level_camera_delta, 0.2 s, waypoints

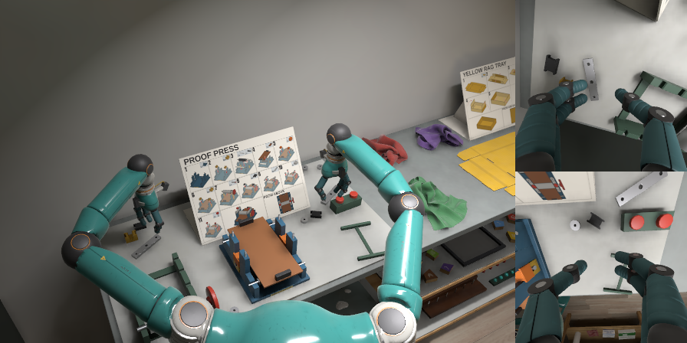R 240 1022 1155, 0 100 1, 89 0 45, 40, tips 0 -29 145, 12 27 146, -12 28 147. L -340 1059 1050, -1 100 0, 70 0 -71, 40, tips 0 29 145, 12 -28 146, -12 -28 146. Base. Camera 1177, 0 63 78, 100 0 0

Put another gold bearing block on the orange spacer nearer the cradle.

R500500500500500500501t500500500i500500500m500500500 L450516519500523500501t500500500i500501500m500500500 B500500500
